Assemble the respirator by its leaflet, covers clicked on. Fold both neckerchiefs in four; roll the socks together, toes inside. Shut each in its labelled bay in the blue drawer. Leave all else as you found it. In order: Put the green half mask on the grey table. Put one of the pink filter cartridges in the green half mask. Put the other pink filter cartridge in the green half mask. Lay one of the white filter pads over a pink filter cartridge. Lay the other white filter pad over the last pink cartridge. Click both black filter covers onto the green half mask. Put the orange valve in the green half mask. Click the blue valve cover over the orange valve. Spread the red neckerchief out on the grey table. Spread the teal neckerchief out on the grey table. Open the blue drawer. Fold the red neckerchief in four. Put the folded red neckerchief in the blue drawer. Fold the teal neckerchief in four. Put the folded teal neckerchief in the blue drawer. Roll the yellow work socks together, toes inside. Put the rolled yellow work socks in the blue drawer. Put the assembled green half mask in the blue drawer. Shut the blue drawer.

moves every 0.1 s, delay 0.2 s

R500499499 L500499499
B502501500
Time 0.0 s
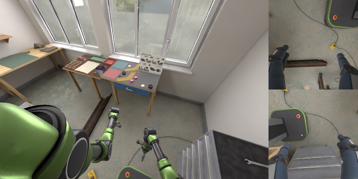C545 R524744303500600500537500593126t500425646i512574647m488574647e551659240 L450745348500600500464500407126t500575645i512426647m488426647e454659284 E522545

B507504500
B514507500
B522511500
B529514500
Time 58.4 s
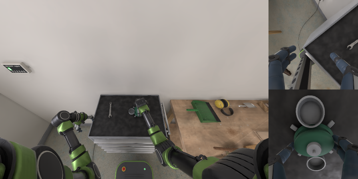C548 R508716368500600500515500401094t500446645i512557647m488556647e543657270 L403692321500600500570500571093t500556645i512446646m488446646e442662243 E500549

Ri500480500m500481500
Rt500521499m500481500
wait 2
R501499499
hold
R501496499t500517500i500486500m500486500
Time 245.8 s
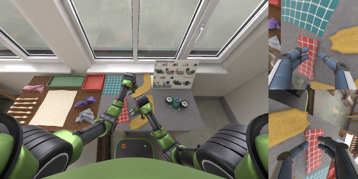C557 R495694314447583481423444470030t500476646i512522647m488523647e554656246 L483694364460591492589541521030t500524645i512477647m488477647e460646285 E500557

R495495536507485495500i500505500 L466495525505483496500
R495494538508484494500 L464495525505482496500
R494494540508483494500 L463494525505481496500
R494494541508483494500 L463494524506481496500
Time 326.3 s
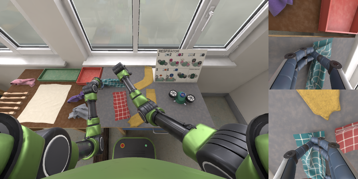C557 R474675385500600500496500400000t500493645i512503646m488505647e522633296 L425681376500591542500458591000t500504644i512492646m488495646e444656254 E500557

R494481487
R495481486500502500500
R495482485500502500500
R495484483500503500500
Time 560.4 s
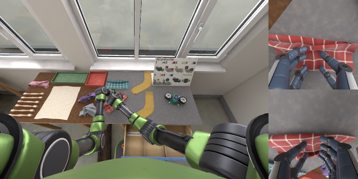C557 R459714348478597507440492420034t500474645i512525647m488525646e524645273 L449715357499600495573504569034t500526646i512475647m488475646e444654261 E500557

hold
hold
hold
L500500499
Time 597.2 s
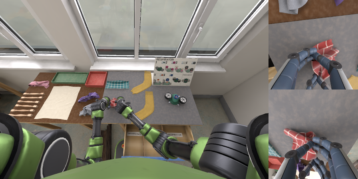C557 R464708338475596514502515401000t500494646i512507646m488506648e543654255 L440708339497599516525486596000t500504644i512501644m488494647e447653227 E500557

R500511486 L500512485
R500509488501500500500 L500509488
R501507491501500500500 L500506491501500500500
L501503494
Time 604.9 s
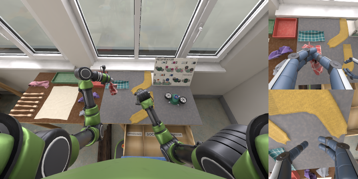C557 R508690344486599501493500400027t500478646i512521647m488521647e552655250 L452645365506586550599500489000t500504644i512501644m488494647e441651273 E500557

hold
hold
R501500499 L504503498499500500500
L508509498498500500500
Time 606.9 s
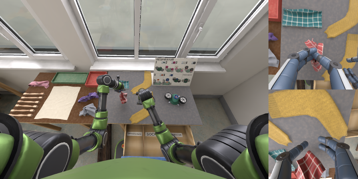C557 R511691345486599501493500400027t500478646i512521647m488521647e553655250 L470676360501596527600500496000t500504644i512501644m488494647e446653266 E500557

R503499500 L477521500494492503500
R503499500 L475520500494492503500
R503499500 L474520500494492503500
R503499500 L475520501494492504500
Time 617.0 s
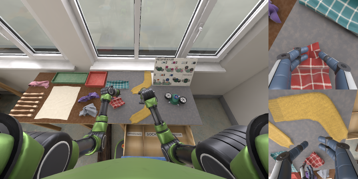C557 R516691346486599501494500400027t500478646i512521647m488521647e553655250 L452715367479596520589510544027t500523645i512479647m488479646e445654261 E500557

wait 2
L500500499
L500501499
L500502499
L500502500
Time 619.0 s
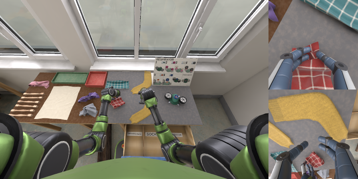C557 R516691347486599501494500400027t500478646i512521647m488521647e553655250 L451717367479596520589510544012t500514645i512487647m488483646e445654262 E500557

L500502499t500495500i500505500m500504500
Lt500495500i500505500m500499501
Lt500495500i500505500
Lt500495500i500506500
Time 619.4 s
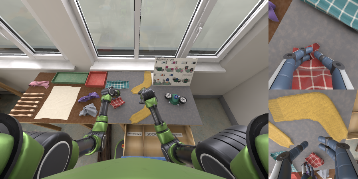C557 R516691347486599501494500400027t500478646i512521647m488521647e553655250 L451717367479596520589510544004t500509645i512492647m488484646e445654262 E500557

Lt500495500i500506500
Lt500498499i500503498m500500501
L500501499t500488494i500511495m500509498
Lt500479488i500519490m500516494
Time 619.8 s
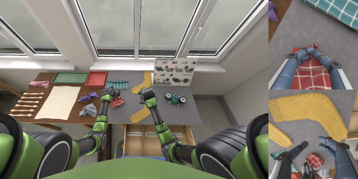C557 R516691347486599501494500400027t500478646i512521647m488521647e553655250 L451716367479596520589510544000t500506647i512494649m488484646e445654262 E500557

L500502499t500474483i500524487m500521491
Lt500477485m500516493
hold
hold
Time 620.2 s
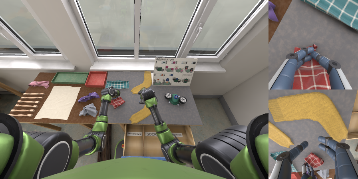C557 R516691346486599501494500400027t500478646i512521647m488521647e553655250 L451717367479596520589510544000t500501644i512494648m488490644e445654262 E500557

hold
L500502499
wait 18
L500500499
L500498498
L499495498
L499492498
L499490498
L499490497
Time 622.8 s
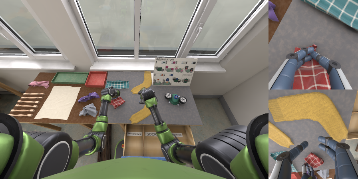C557 R516691347486599501494500400027t500478646i512521647m488521647e553655250 L451716367479596520589510544000t500501644i512494648m488490644e445654261 E500557

L499489497
L498490497
L499490498
L499491498
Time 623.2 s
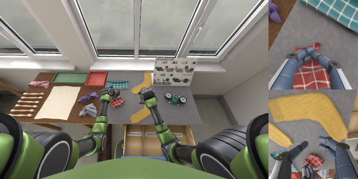C557 R516691346486599501494500400027t500478646i512521647m488521647e553655250 L451712366480596520589510544000t500501644i512494648m488490644e445654260 E500557

L499492498
L499494498
hold
hold
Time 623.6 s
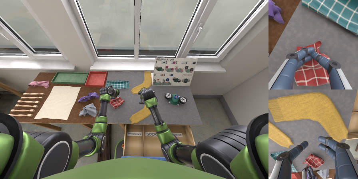C557 R516691346486599501494500400027t500478646i512521647m488521647e553655250 L450710365479596520589510544000t500501644i512494648m488490644e445654260 E500557

hold
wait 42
R496500501500499500500 L499496498500498499500
R491500503500498499500 L497493496499496498500
R485501505501497499500 L494490495499493497500
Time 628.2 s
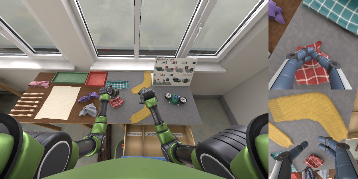C557 R515691346486599501494500400027t500478646i512521647m488521647e553655250 L450709365480596520589510544000t500501644i512494648m488490644e445654260 E500557

R481501507501496499500 L493488494499492496500
R479502508502495498500 L492487493498491496500
R478501509502494498500 L491486492498490496500
R477502508502494498500 L491486492498489496500
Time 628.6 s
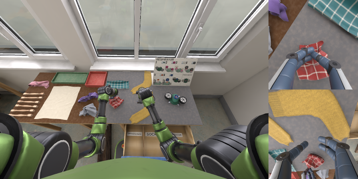C557 R509691349488599502499501400027t500478646i512521647m488521647e551655254 L448705363482597516585506553000t500501644i512494648m488490644e444654258 E500557

R476501509502494499500 L491485492498489495500
R476502509501495499500 L491485492498489495500
R476502509501495498500 L491485492498490495500
R477502509501494498500 L491486492498490495500
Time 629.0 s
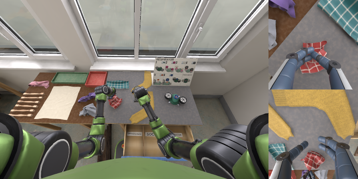C557 R502692352490599502505503400027t500478646i512521647m488521647e548654258 L445701361486598513578503562000t500501644i512494648m488490644e444654257 E500557

R477502510502494498500 L491487492498490495500
R477503510502494499500 L491489491498489496500
R477504510502495499500 L491491490498489496500
R477505509501495499500 L491493490498489496500
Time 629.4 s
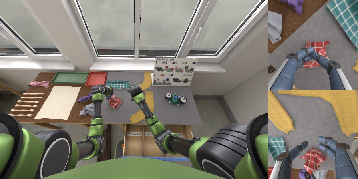C557 R494693356492600503512504401027t500478646i512521647m488521647e544653263 L442697358490599509570501571000t500501644i512494648m488490644e444655256 E500557

R477505509501495499500 L490495489498489496500
R478505509501495499500 L490498489498489497500
R478505510501495499500 L490499488498489497500
R478506510501495499500 L491501488499489497500
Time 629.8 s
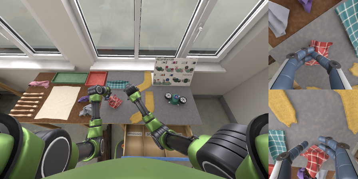C557 R486695360493600504518505402027t500478646i512521647m488521647e540651268 L439695355494600505561499580000t500501644i512494648m488490644e444655254 E500557

R478507510501494499500 L491501487499489497500
R479507510501495499500 L491502487499489497500
R479507510500495499500 L490502487498488497500
R478506510500495499500 L490502488498488497500
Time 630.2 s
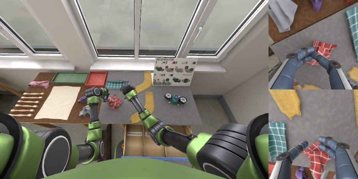C557 R478698363495600504524505403027t500478646i512521647m488521647e535649273 L435696351497600503550499587000t500501644i512494648m488491644e444655250 E500557

R478507510501495499500 L490502487498489497500
R478507510501495499500 L490502487499489497500
R479507510501495499500 L491502487499489497500
R479506510501495499500 L491502487499489497500
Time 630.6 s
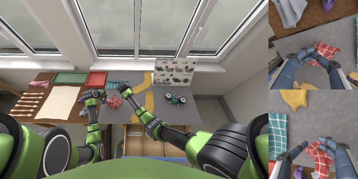C557 R470701368496600504531505405027t500478646i512521647m488521647e530645279 L431697346501600501536499593000t500501644i512494648m488491644e445655247 E500557

R479506509501495499500 L491502487498489497500
R480506509501495499500 L491501488498489498500
R482505508501495500500 L492501490499490498500
R486504507500496500500 L494501492499492498500
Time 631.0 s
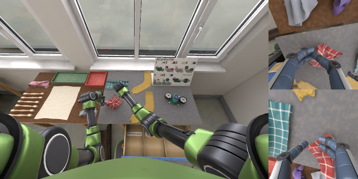C557 R463703371498600504536505407027t500478646i512521647m488521647e524641284 L429698343505600499525499597000t500501644i512494648m488491644e445655244 E500557

R490503504 L496501493499495498500
L498500495499497499500
R498500500
R500499500
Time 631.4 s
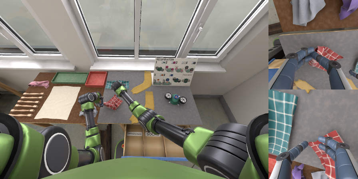C557 R459705373498600504539505408027t500478646i512521647m488521647e521638287 L427698340507600499518500598000t500501644i512494648m488491644e446655242 E500557

hold
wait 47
R498501498500501500500
R496503496499502499500
R492506494498504499500
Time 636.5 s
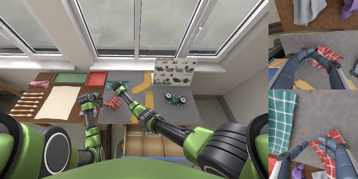C557 R459705373498600504539505408027t500478646i512521647m488521647e521637287 L427698340507600498517500599000t500501644i512494648m488491644e446655242 E500557

R490508493497505499500
R488509493497506499500
R488509493497506498500
R488511492497506498500
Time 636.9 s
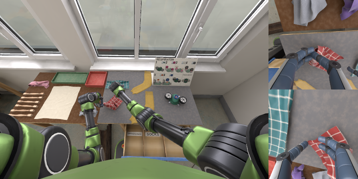C557 R455707371499600501534501406027t500478646i512521647m488521647e517635289 L427698340507600498517500599000t500501644i512494648m488491644e446655242 E500557

R488512492497506499500
R491514494
R494514495499503500500
R497512496499501500500
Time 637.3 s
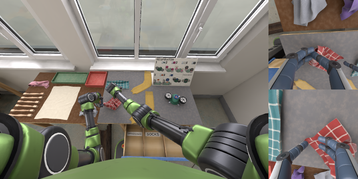C557 R451712369501600498528498404027t500478646i512521647m488521647e512629292 L427698340507600498517500599000t500501644i512494648m488491644e446655242 E500557

R499510497
hold
hold
hold
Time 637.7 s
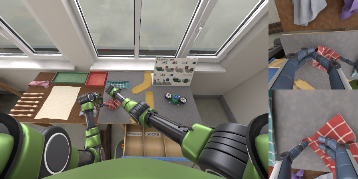C557 R450716368501600497527496404027t500478646i512521647m488521647e509626294 L427698340507600498517500599000t500501644i512494648m488491644e446655242 E500557

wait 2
R501499499
R501500499
R501501499
R501502499
R501503499
R501504498
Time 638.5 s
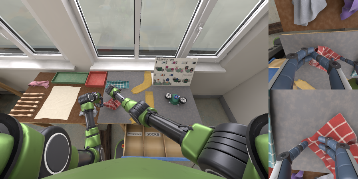C557 R450716368501600497527497404027t500478646i512521647m488521647e508625295 L427698340507600498517500599000t500501644i512494648m488491644e446655242 E500557

R502504498
hold
L500499500
Rt500498500
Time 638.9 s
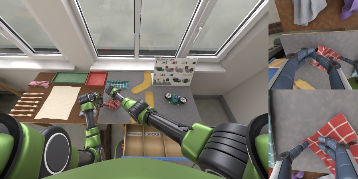C557 R450717369501600498527497404025t500479645i512521646m488521647e508624296 L427698340507600498517500599000t500501644i512494648m488491644e446655242 E500557

R502503497t500497501
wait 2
Rt500503501i500496500m500494500
hold
Rt500504500i500495500
Rt500504500i500495500m500494499
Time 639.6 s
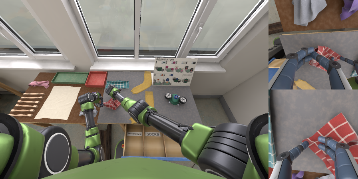C557 R450717369501600498527498404020t500481645i512519646m488518647e508624296 L426698341507600498517500599000t500501644i512494648m488491644e446655243 E500557

Rt500504500i500495500m500494499
Rt500504501i500495500
Rt500503501i500495500m500495500
Rt500503500i500495500
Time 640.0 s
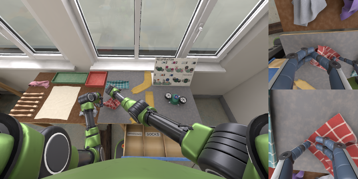C557 R450717369501600498527497404010t500486645i512513646m488512646e508624296 L427698340507600498517500599000t500501644i512494648m488491644e446655242 E500557

Rt500504500i500495500m500496500
Rt500504500i500495500m500495500
Rt500503501i500495500
Rt500503501i500495500m500495500
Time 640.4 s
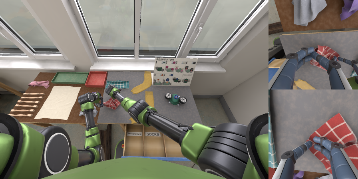C557 R450717369501600497527497404000t500491645i512508647m488508646e508624296 L427698340507600498517500599000t500501644i512494648m488491644e446655242 E500557

Rt500504501i500495500m500495500
Rt500504500i500495500m500495500
R503504497t500505498i500494498m500496498
Rt500516492i500486493m500488494
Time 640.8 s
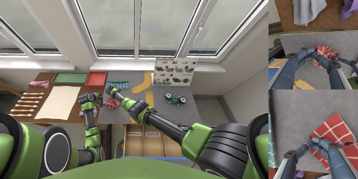C557 R450717369501600497527497404000t500493646i512505648m488503647e508624296 L427698340507600498517500599000t500501644i512494648m488491644e446655243 E500557

R503504497t500524485i500478488m500481489
R503503497t500526484i500477487m500480489
hold
Rm500484491
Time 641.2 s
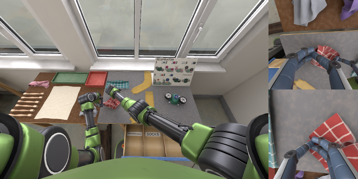C557 R450717369501600497527497404000t500495644i512504647m488499645e508624296 L427698341507600498517500599000t500501644i512494648m488491644e446655243 E500557

Ri500480489
hold
Rt500520487
R502502498
hold
R502503498
hold
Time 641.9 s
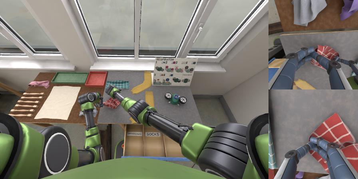C557 R450717368501600497527497404000t500498643i512500645m488499645e508624296 L427698340507600498517500599000t500501644i512494648m488491644e446655242 E500557

hold
R502502498
hold
hold
hold
